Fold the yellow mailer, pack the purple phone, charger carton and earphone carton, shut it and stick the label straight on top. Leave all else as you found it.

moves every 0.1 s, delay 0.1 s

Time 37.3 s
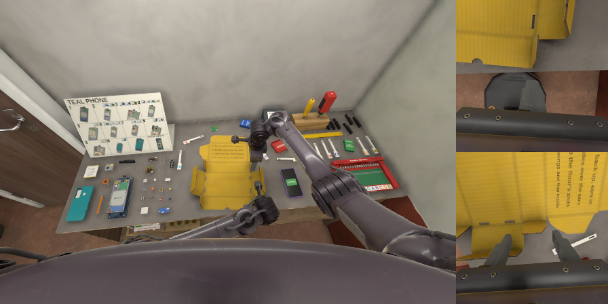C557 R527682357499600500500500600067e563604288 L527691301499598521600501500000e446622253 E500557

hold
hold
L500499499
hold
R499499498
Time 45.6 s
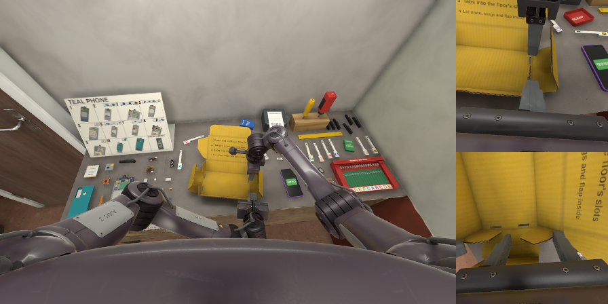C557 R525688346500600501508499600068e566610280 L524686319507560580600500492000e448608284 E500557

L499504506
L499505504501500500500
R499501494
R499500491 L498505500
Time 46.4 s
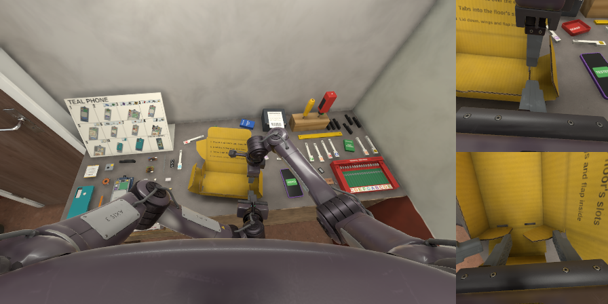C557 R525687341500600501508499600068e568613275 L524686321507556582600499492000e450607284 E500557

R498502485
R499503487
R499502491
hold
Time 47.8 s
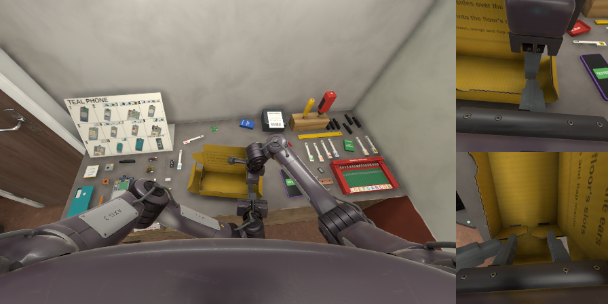C557 R524688335500600500508500600050e568614272 L524684322507557582600500492000e449607285 E500557

hold
L500499500
hold
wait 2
L494497492500500500535
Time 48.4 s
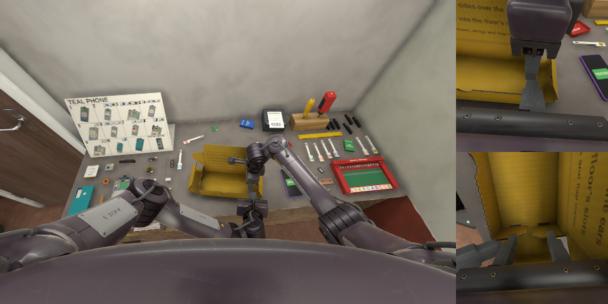C557 R524688335500600500508500600050e568614272 L524684322507557582600500492000e449607285 E500557

L487495485499501499500
L474494481495502496500e473490513
L459495481491503494500e452486514
L448498487488505492500e430483506
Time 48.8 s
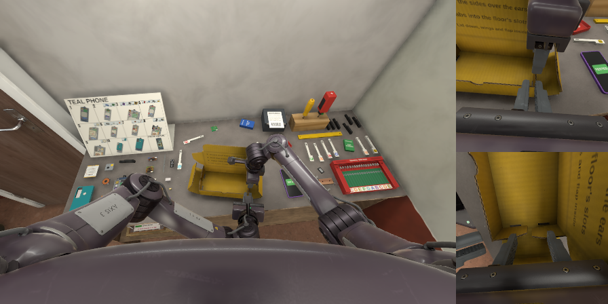C557 R524688335500600501508499600049e568614272 L513682315512563577599494489030e437602290 E500557

L443501493487505490500e414480492
L441501498486505489500e409473480
L441501502485506488500e416463474
L440502506484507488500e428454473
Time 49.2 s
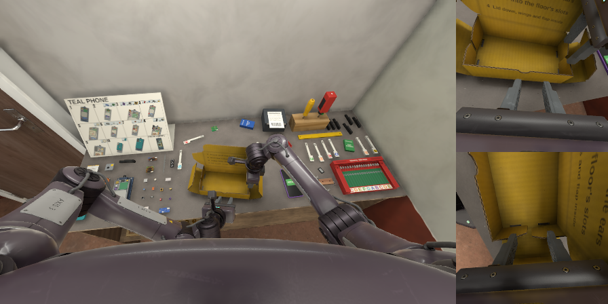C557 R524688335500600501508499600049e569614272 L491682313526573563596478485035e401590283 E500557

L437504508483507488500e443451474
L436505510483507488500e458455476
L436505512482507488500e471463480
L443505519482507487500e486476492
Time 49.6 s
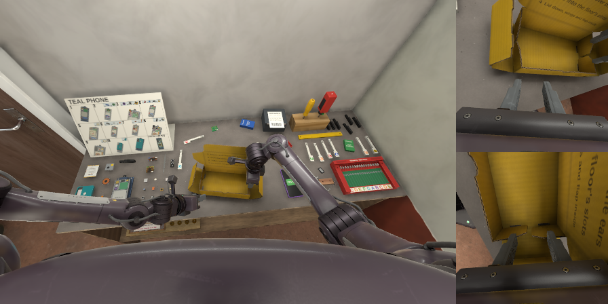C557 R524688335500600501508499600050e569614272 L461684317549579537587454483035e381571272 E500557

L456506529482507487500
L473506539483507489500
L491506546485506490500
L502505546487505491500
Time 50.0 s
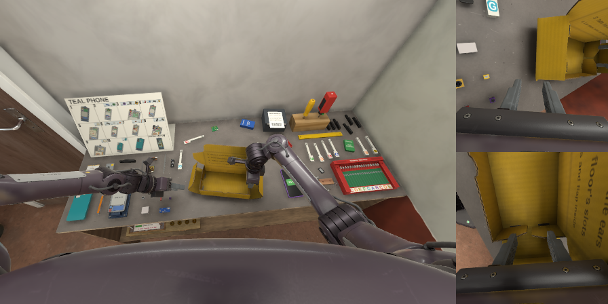C557 R525688335501600501508499600050e569614272 L448686331563576515577438488035e387572281 E500557

L506503535490504493500
L504501522494503496500
L501500509498501498500
L500500502
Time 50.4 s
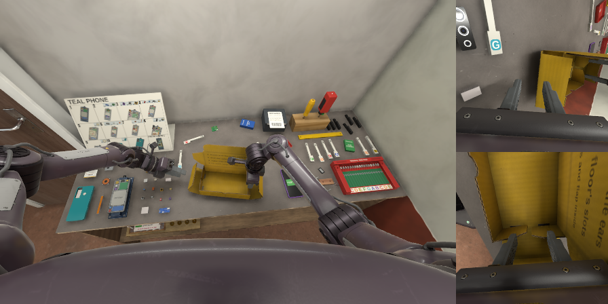C557 R524688335500600501508499600049e569615271 L449688344571570501570429493035e398578289 E500557

hold
hold
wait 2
L502499499
hold
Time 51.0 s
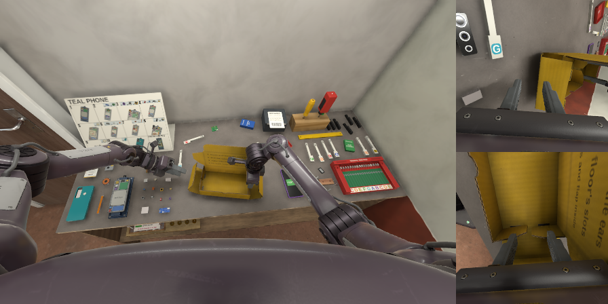C557 R524688335500600501508499600050e569615272 L449688344571570502570429493035e398578289 E500557

hold
L501500500
hold
L502500499
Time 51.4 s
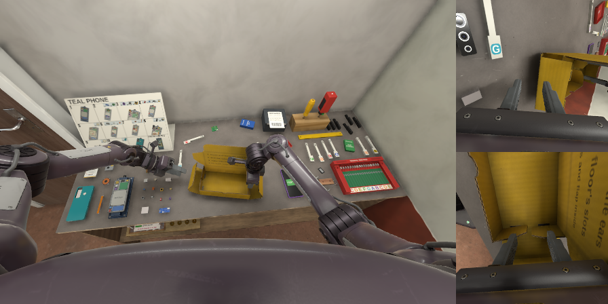C557 R524688335500600501508499600050e569615272 L449688344571570502570429493035e398578289 E500557

L508502498
L517505497
L523506497500500503500
L524504497501500506500e507497508
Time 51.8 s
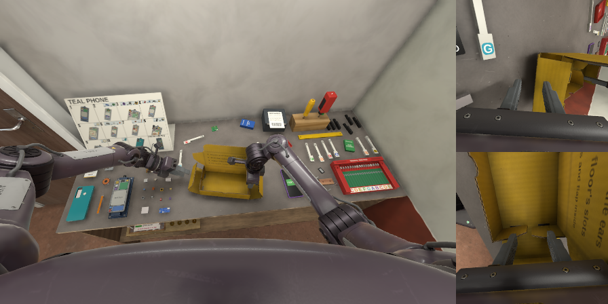C557 R524688335500600501508499600050e569615272 L455690343570571502571430493035e400579290 E500557

L524498498501500506500
L523494497500500505500
L521493497501500509500
L519494498502500515500
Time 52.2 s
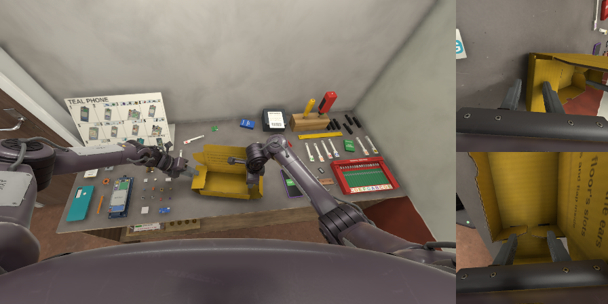C557 R524688335500600501508499600049e569615272 L465688343562578503578438492035e401575293 E500557

L517496498502500519500
L517498498501500520500e521487520
L516501498501501521500
L514503498503500521500
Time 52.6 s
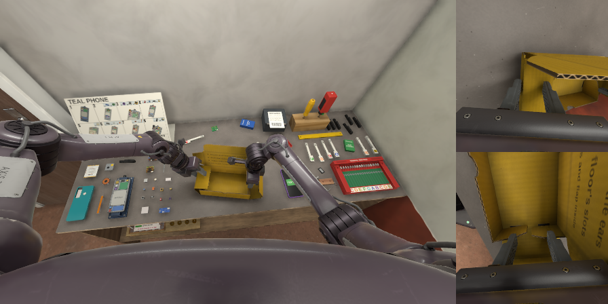C557 R524688335500600501508499600049e569615272 L471687342536593505593464491035e408570300 E500557

L510506500510498519500
L506510503519497517500e513512502
L503512507527497512500e506518496
L503511510532497507500e502522492
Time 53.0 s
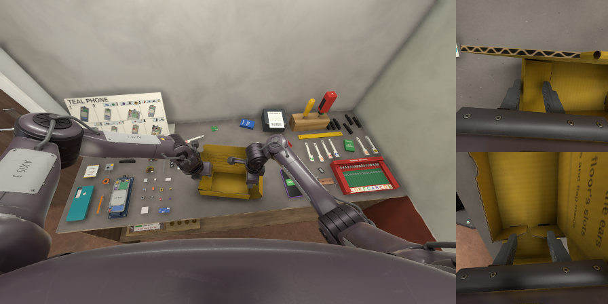C557 R524688335500600501508499600049e568615272 L474691344510593537599493489036e414573303 E500557

L503510513535498503500e504526490
L502509515534498502500e514525494
L501505511523499501500
L500501505510500500500
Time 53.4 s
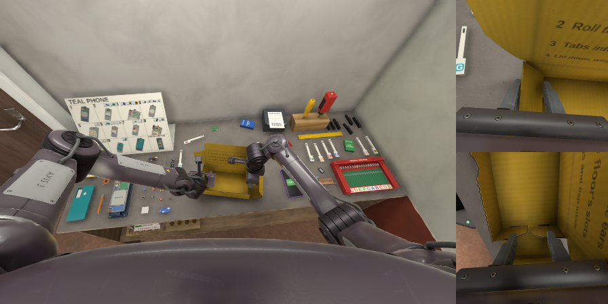C557 R524688335500600501508499600049e569614272 L475694349506573569599501490035e418582300 E500557

L500500502503500499500
hold
hold
L498501501500500500490
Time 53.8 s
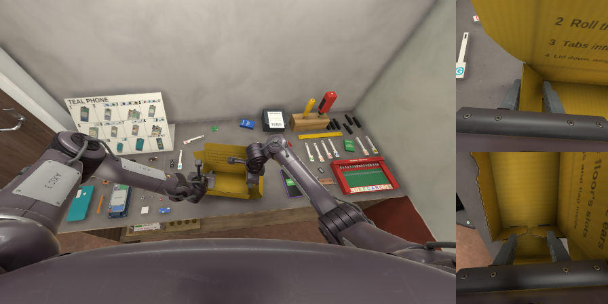C557 R524688335500600501508499600049e569614272 L475694349507571570599500490035e419582300 E500557

L495501503500501500490e495502497
L494501504500502500473e493503496
L493501505e494502496
R502506497 Le497501497
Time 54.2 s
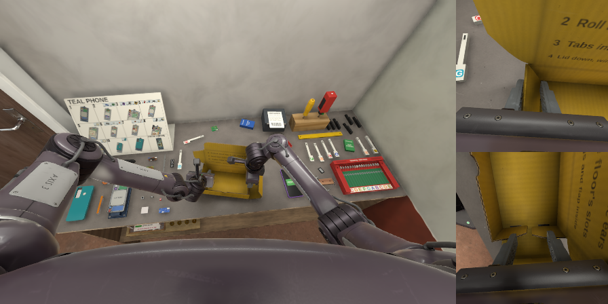C557 R524688335500600501508499600049e568614272 L473694350509571570599500488017e416582299 E500557

L498500501
L499502500
L499503500e499506497
Le499507496
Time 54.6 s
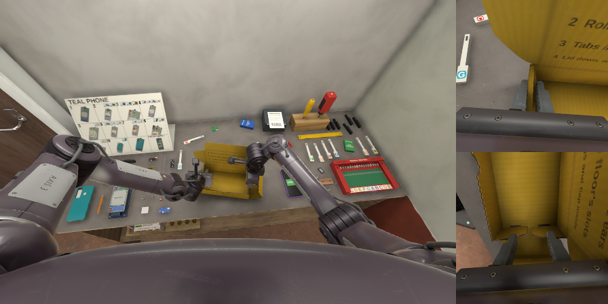C557 R524688335500600501508499600049e569614272 L472695351509571570599500488013e416583298 E500557

hold
L500503500
hold
hold
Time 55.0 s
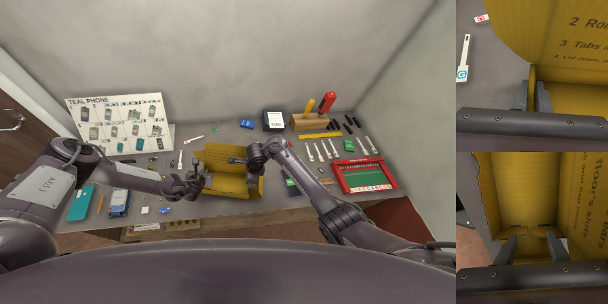C557 R524688336500600501508499600049e569614272 L472695351509571570599500488012e415584298 E500557

hold
hold
hold
hold
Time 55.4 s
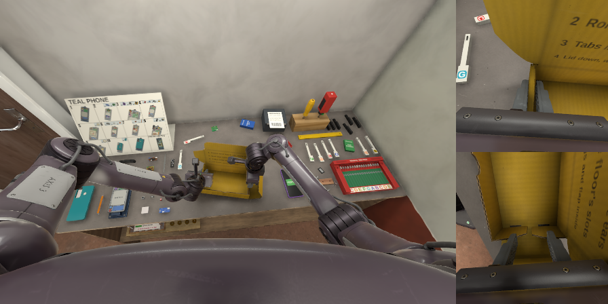C557 R524688336500600501508499600049e569614272 L472695351509571570599500488011e415584298 E500557

hold
hold
hold
hold
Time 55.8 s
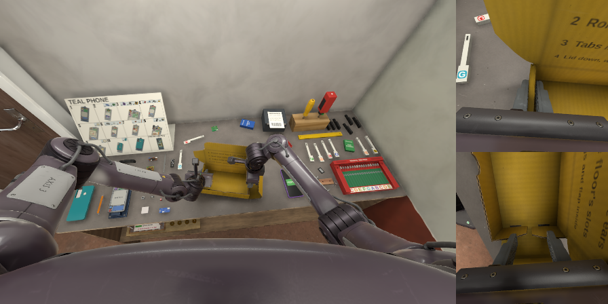C557 R524688335500600501508499600049e569614272 L472695351509571570599500488011e415584298 E500557

hold
hold
L501502500
hold
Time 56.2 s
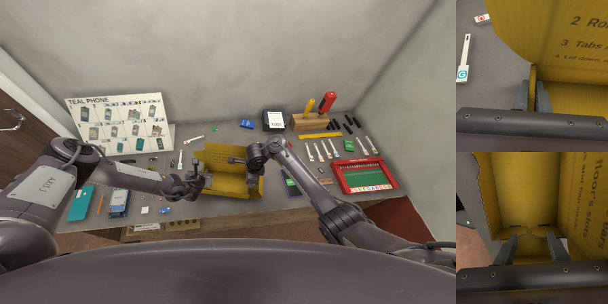C557 R524688335500600501508499600049e569614272 L472695351509571570599500488010e415584298 E500557

L501504500
L501509500
L501515500e506514494
L502521500e507518492
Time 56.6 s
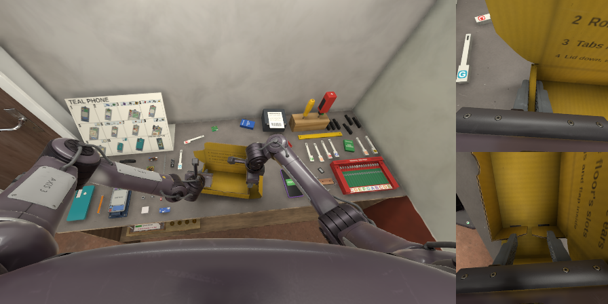C557 R524688336500600501508499600049e569614273 L472697352508570571599500488010e416586298 E500557

L502520499e508516493
L502517499e507512495
hold
L501514499501501500500
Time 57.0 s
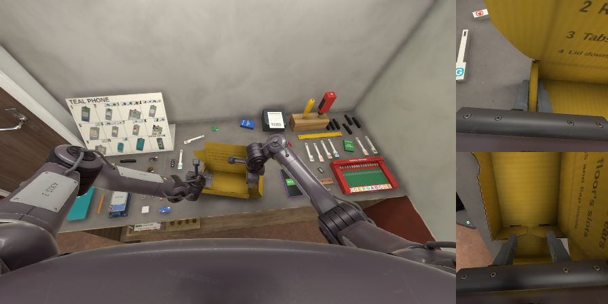C557 R524688336500600501508499600049e569614274 L472698353508571569599500488010e416588297 E500557

hold
hold
R501506498499500500486 L501515499501501502504
R501504498500501500500 L500515499502501504500e510513495
R501497498502505500500 L500516500502501505500e510515493
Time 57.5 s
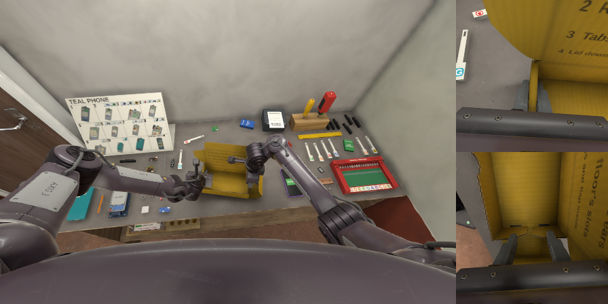C557 R524688337500600501508499600049e569614274 L472698353507572569599502488010e416588297 E500557

R501487498505511500500 L499516500502500506500e511515494
R503474499510520502500
R507467499513527505500 L501513500
R514473499513531510500 L502510500504499499500
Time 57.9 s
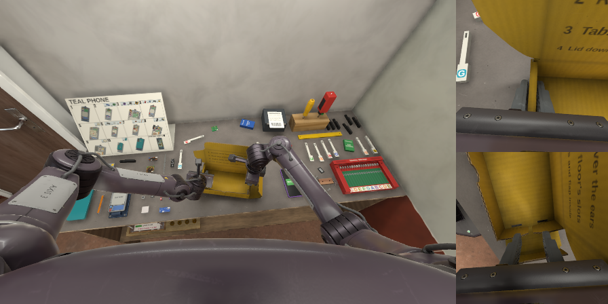C557 R525678335498599515536487592035e572618263 L471699352504573568599507487014e415589295 E500557

R520484498512532514500 L502506500504499496500
R523491496512532518500 L503503500504499495500
R524495495511532520500 L503500500504499496500
R524497495510531521500 L502500500
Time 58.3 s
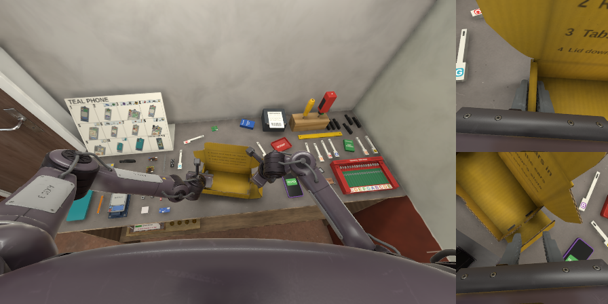C557 R534673333486593535578489561035e589616242 L472698351508573568599501487014e413589294 E500557

R522499496507529521500 L501501500503500499500
R518505498499525522500 L500502499
R514513501491519525500
R510520502483514527500
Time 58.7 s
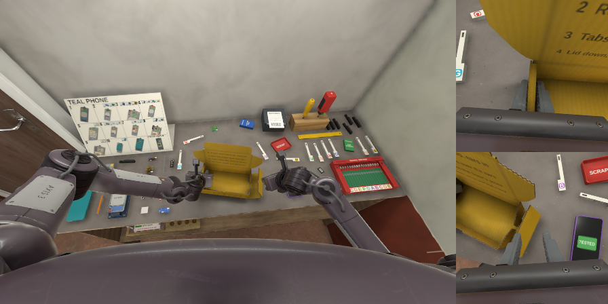C557 R542675332474586543594514530035e589615230 L472698352509571570599500487014e413589294 E500557

R507523503479511529500
R506523503478509529500
R505520502479507527500
R503514501484505521500e503495540
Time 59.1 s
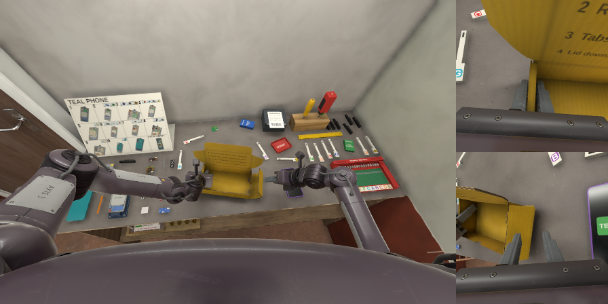C557 R545685333443579524581558504035e585617246 L472698351509572569599500487014e413589293 E500557

R501509500490504513500e507493528
R501505499495502506500e506495515
hold
hold
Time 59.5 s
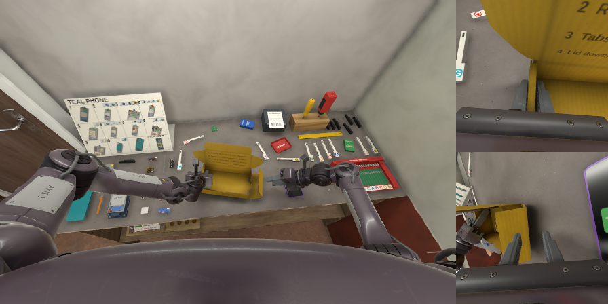C557 R546688334431570517570571491035e587615253 L472698351509571569599500487014e413589293 E500557

R500500499500500499500
R499501499
R491504501
R483508503500500499500
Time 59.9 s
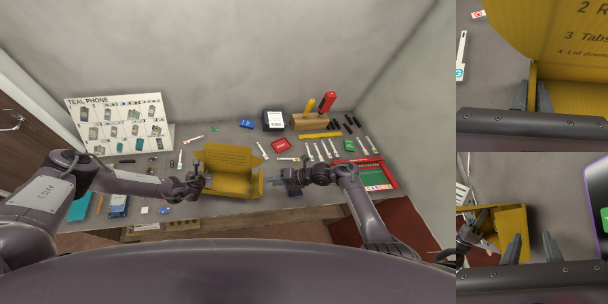C557 R545689334431570517570571491035e586616253 L472698351508571569599500487014e413589293 E500557

R478507504500500496500
R476502503499500494500
R476496502499501494500
R477493502500500494500
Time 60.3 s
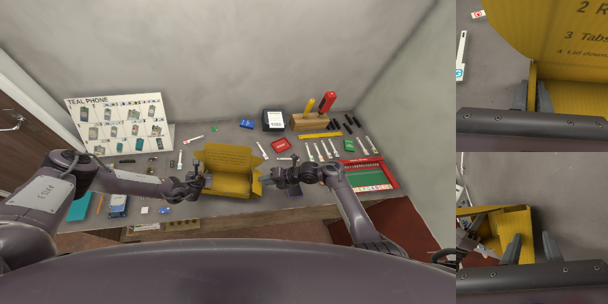C557 R535690336436575517575566490035e582617253 L472698351509571569599500487014e413589293 E500557

R479493502499500490500
R481494501498500485500
R483495501498500481500
R484498502497500480500
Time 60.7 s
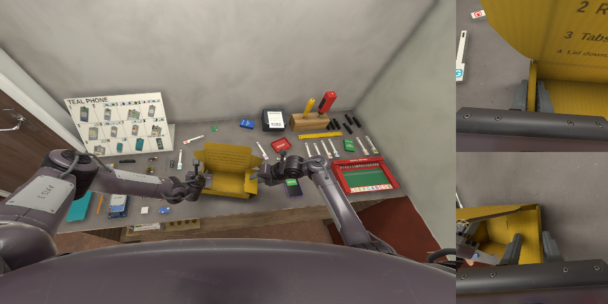C557 R527687337453587515587548489035e578618253 L472698351509571569599500487014e413589293 E500557

R485501502497500480500
R487503502499500479500
R491507504507502479500
R496510506516504480500
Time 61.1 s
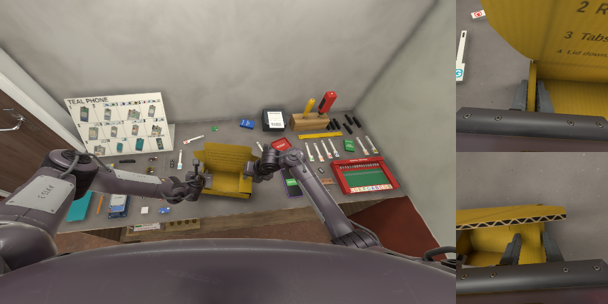C557 R522689338483597517597519488035e575618258 L472698351509571569599500488014e413589293 E500557

R500510505521503484500
R500508506523502489500
R501509507523501492500
R501508510524501493500
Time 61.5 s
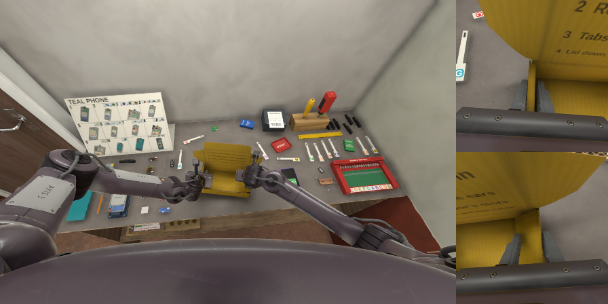C557 R521692341503588547599503487036e587612263 L471698352508571570599501488014e413589294 E500557

R502508512525501493500e497487533
R503504512521500495500e490492526
R502501508512499498500
hold
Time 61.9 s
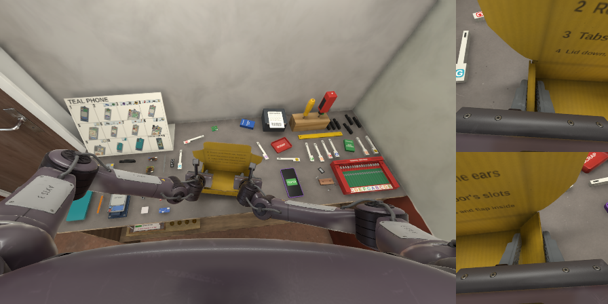C557 R522694345509571570599500487035e585609273 L472698351508571570599501488014e414589293 E500557

R501500501
hold
R502500501500500500490
R504501502500499500490
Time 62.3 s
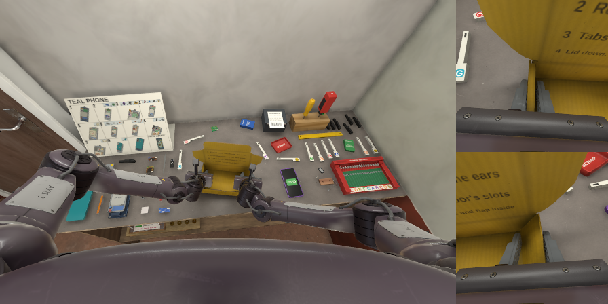C557 R522694345509571570599500487035e585608273 L472698351508571570599501488014e413589294 E500557

R506501503500498499474
R508501504500498499500
R507501504
hold
